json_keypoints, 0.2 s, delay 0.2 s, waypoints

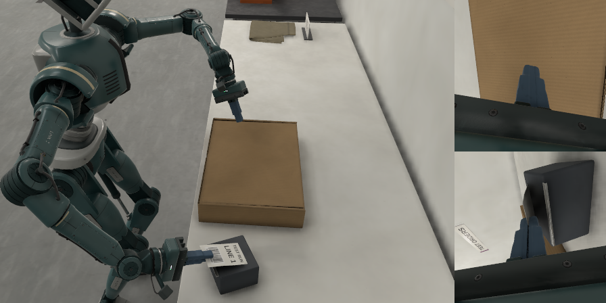R 465 -487 906, 88 40 -26, -23 -12 -97, 0. L 520 50 986, 36 -34 -87, -86 24 -45, 0. Base. Camera 556 -1205 1811, -5 79 -61, 100 7 1
{"right": {"points": [359.2, -534.8, 936.8, 467.1, -486.0, 915.2, 462.4, -488.4, 895.8]}, "left": {"points": [477.0, 90.9, 1090.0, 511.6, 52.6, 981.2, 528.7, 47.8, 990.2]}, "base": [0.0, 0.0, 0.000]}

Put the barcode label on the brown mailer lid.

{"right": {"points": [364.9, -532.0, 951.9, 472.2, -483.4, 927.0, 467.1, -486.0, 907.9]}, "left": {"points": [477.4, 91.4, 1091.1, 511.7, 53.1, 982.2, 528.9, 48.3, 991.1]}, "base": [-0.4, 0.1, 0.000]}
